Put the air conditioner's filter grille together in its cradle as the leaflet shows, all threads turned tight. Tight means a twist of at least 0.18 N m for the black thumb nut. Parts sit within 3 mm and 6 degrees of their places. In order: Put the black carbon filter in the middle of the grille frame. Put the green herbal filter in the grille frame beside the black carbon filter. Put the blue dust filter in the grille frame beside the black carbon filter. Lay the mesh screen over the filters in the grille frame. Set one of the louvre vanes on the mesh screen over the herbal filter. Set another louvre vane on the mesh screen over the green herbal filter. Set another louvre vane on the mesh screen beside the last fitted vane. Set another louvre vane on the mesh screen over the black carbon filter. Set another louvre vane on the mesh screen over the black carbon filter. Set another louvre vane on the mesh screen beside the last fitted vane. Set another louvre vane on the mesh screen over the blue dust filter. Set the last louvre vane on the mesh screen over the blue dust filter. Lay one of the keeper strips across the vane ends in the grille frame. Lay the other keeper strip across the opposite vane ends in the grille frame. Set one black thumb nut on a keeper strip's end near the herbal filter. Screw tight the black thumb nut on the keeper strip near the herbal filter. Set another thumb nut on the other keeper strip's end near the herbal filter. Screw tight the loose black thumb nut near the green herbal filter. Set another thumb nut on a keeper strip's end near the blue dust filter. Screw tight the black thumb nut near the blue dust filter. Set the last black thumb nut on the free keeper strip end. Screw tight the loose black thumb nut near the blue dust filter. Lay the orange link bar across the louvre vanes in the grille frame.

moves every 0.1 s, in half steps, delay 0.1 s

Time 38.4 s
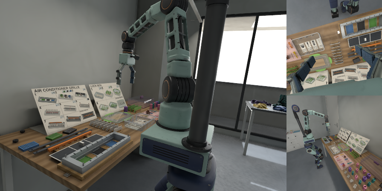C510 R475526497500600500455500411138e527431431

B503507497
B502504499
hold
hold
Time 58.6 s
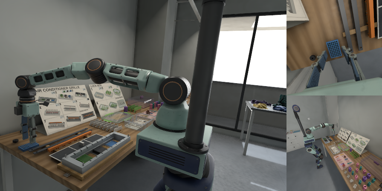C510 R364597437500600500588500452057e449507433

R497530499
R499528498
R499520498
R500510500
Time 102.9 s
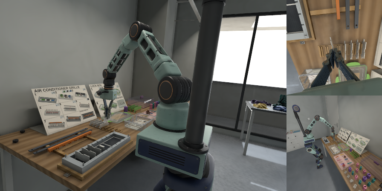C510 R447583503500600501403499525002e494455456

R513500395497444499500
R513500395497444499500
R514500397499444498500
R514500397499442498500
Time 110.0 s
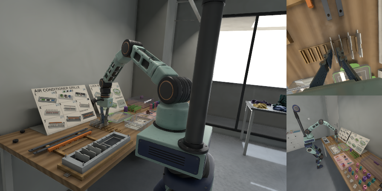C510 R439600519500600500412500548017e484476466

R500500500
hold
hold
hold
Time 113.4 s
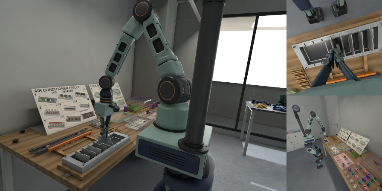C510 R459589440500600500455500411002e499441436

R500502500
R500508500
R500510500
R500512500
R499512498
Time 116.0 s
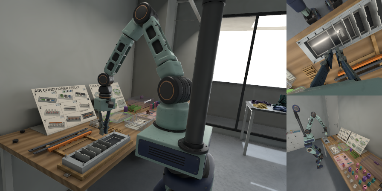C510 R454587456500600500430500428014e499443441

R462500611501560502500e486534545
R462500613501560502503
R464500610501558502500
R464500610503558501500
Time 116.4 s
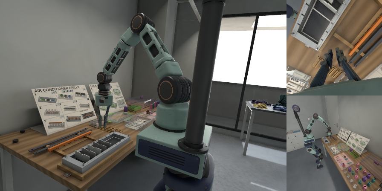C510 R446587480500600499406500466017e495451451

R465500608502556499500
R463500609503558501500
R463500609503558501500
R466502596501552502500
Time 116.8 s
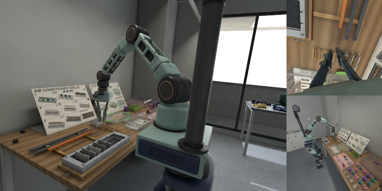C510 R438587504500600499400500510017e489462459

R472508579501546502500
R481514553503536501500
R491520525503522501500
R498518505503512501500
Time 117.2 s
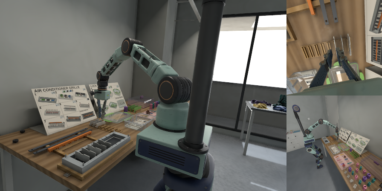C510 R432589522500600499410501543017e483475465

hold
hold
hold
R498508501
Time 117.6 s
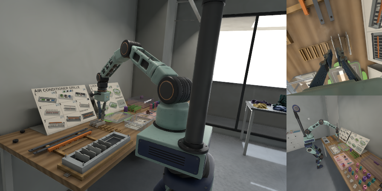C510 R432591522500600500412500548017e483477466

R498518501
R500528500
R500534500
R498530501
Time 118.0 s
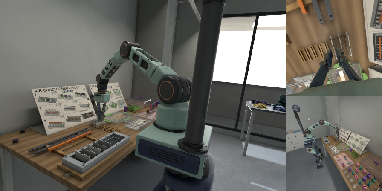C510 R432595523500600500412500548017e482479466

R498522501
R500512500
R502506499
hold
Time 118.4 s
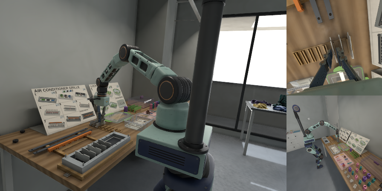C510 R432600523500600500412500548017e481482467

R500502500
hold
R500500500500500500483
hold
hold
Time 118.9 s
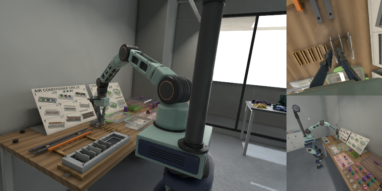C510 R432600523500600500412500548014e481482467

hold
hold
hold
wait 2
R500488500
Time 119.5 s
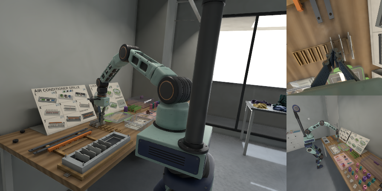C510 R432600523500600500412500548002e481482467

R500472500
R499446498500498500500
R503430492500494500500e520456490
R513434469500480500500
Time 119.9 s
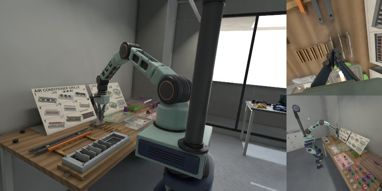C510 R432594523500600500412500548002e482478466

R526452442497464499500
R534476421499452498500
R539492412499448498500
R540500408499444498500
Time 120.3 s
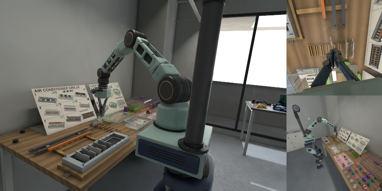C510 R437583511499600501403499525002e489463460

R539500410499444498500
R540500408497444499500
R538500409497444499500
R539500410499444498500
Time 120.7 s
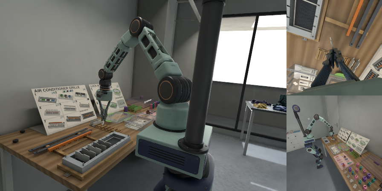C510 R445583491499600501401500483002e495452452

R539500410499444498500
R540500408499444498500
R540500408499444498500
R538500409497444499500e527476476
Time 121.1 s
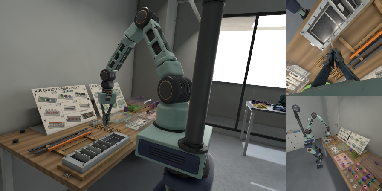C510 R453583471500600501417500444002e501444445

R538502413497446499500e523480477
R533512423497454499500e511488480
R524520438499464498500e497496488
R514526466499478498500
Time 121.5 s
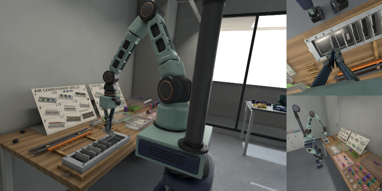C510 R461584452500600500446500416002e505439439

R507526486
R501516497498498501500
hold
hold
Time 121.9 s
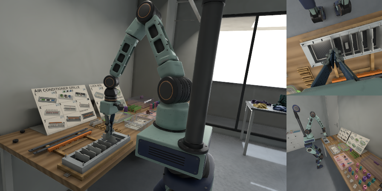C510 R463589448500600500455500411002e502441440

hold
hold
R500504500
R500508500
R498510501
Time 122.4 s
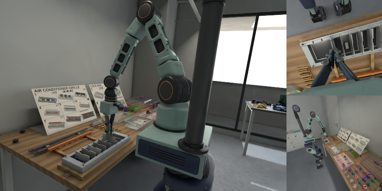C510 R463589448500600500455500411002e502441440

R500512500
R500512500
R500512500
R500510500
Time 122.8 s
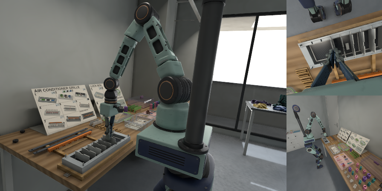C510 R463592448500600500455500411002e500442441

R500510500
R500510500
hold
R500502500
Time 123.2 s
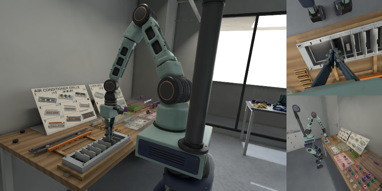C510 R463594448500600500455500411002e498444441

hold
hold
R500502500500500500510
R500502500500500500508
hold
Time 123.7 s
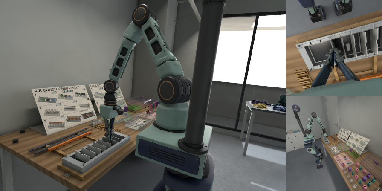C510 R463594448500600500455500411004e498444441

hold
R500492500
R500478500
R495470509500506500500
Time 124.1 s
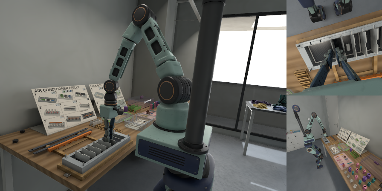C510 R463594448500600500455500411014e498444441

R488468524500514500500
R477476549500526500500
R465488571500540500500
R455498590500552500500
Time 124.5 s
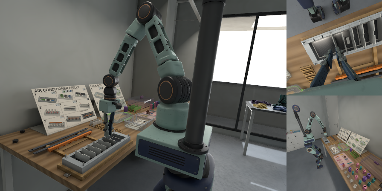C510 R460588453500600500446500416014e502441441

R449500601500558500500
R448500604500558500500
R448500604500558500500
R448500604501558502503
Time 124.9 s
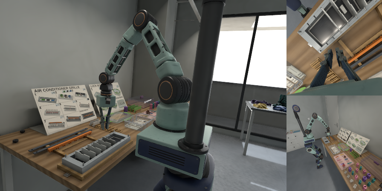C510 R450587474501600499416500445014e498448449

R449500606503560501500e470548538
R449500606503560501500
R449502606503558501500
R450500603503558501500
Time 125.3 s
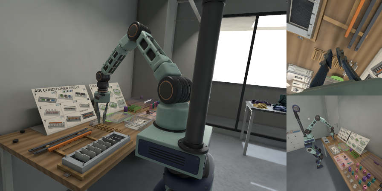C510 R439587497501600499401500487017e491459458

R448500604501558502500
R454502593501552502500
R462508576503546501500
R473514550503536501500
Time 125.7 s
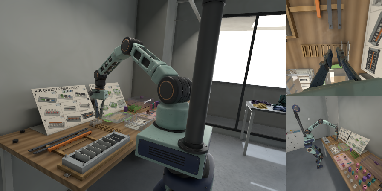C510 R429587519501600498404501529017e483476465

R487520525503524501500
R495516509503512503500
R499506503
hold
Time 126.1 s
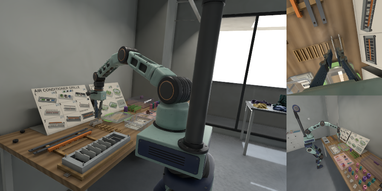C510 R425591526500600499412500548017e479485467

R501500502500500500500
R500500500
hold
R500504500
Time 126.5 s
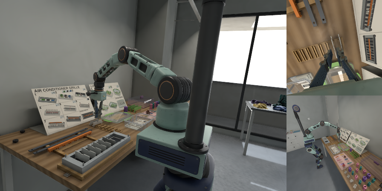C510 R425591526500600500412500548017e479484467

R500512500
R500522500
R500532500
R500534500
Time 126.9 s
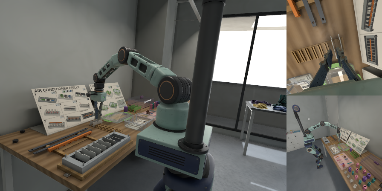C510 R425594526500600500412500548017e479486468

R500526500
R500518500
R500510500
R500504500
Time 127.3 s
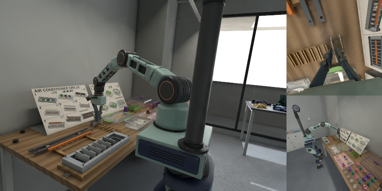C510 R425600526500600500412500548017e478489469

hold
R500500500500500500483
hold
hold
hold
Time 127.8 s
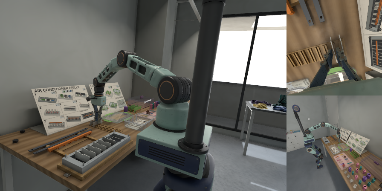C510 R425600526500600500412500548011e478490469

hold
hold
hold
hold
R500488500
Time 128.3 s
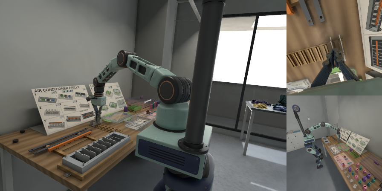C510 R425600526500600500412500548002e478490469

R500472500
R501446497
R505430491500496500500
R516434472500480500500
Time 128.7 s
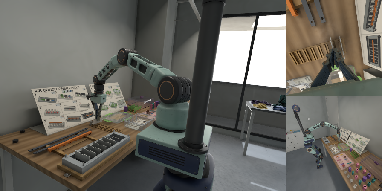C510 R425594526500600500412500548002e479485468

R533454445499464498500
R545476427499452498500
R551492418499446498500e544426475
R552500416499444498500
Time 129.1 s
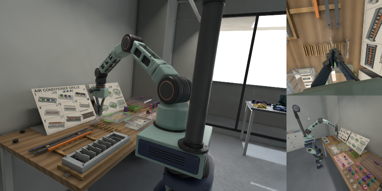C510 R432583515499600500403499525002e485468461

R551500414499444498500
R551500414499446498500
R553500413497444499500
R554500415497444497500
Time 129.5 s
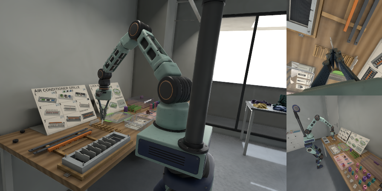C510 R443583497500600501401500483002e494454455

R552500416499444498500
R552500416499444498500
R553500413499444498500
R552500416497446499500
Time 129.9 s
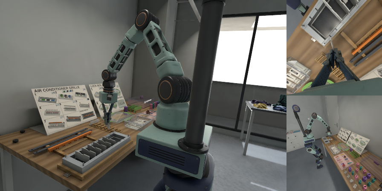C510 R454583478500600501418500443002e502445448

R551502418497448499500
R543510430498454496500
R533520445498464496500
R519526466497478499500
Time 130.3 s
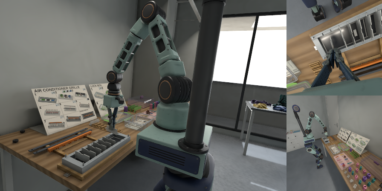C510 R464584460500600501446501416002e507439441

R507526486e491512515
R501518497e493510514
R500506500e498504505
hold
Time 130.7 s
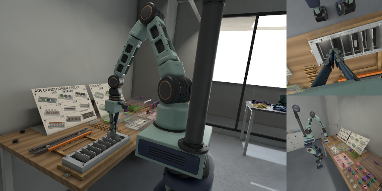C510 R467589456500600499454500411002e505441443

hold
R500502500
R500506500
R500510500
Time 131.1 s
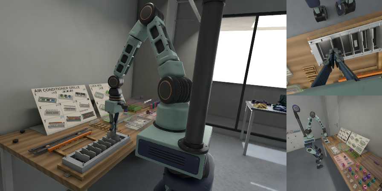C510 R467589456500600499454500411002e505441443

R500512500500498500500
R500512500
R499510503
R500510500
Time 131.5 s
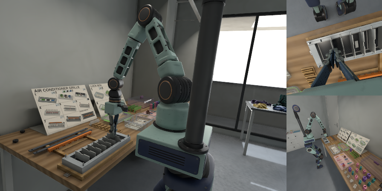C510 R467592456501600499455500411002e503443444

R500512500
R500512500
hold
hold
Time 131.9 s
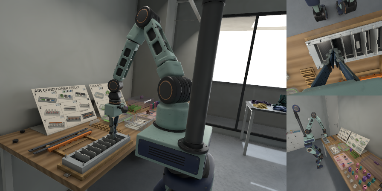C510 R467594456501600499455500411002e501444445

hold
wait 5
R500500500500500500510
R500500500500500500508
hold
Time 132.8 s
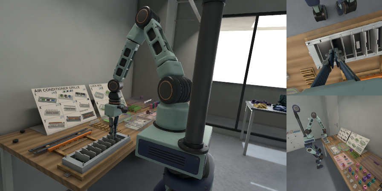C510 R467594456501600499455500411011e501444445

hold
R500494500
R500482500
R496470506500504500500
